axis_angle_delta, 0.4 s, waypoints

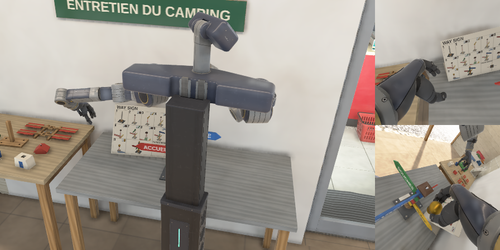R 467 177 1113, 2 -2 -100, -53 85 -3, 28, tips 16 22 124, 24 66 125, 6 64 126, -10 43 56, -22 42 51. L 314 684 1039, 15 -40 -91, -94 -35 0, 56, tips 15 -12 125, 24 -82 125, 6 -83 125, -10 -40 66, -21 -40 59. Base. Camera -1131 -315 1938, 84 26 -48, 31 -95 3

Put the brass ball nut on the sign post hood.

right position: -3.9 6.3 0.5; rotation: 0.12 0.13 0.98 9.6; gripper: 1.4; thumb: 0.1 1.2 -0.2; index: -0.1 -0.6 -0.1; middle: 0.0 -0.6 -0.2; ring: 0.0 0.0 0.0; little: 0.0 0.0 0.0
left position: 0.0 0.0 0.0; rotation: 0.35 0.43 -0.83 0.6; gripper: 5.6; thumb: 0.0 0.0 0.0; index: 0.0 -0.1 0.0; middle: 0.0 0.0 0.0; ring: 0.0 0.0 0.0; little: -0.1 0.0 0.0
base: 0.0 0.0 0.0
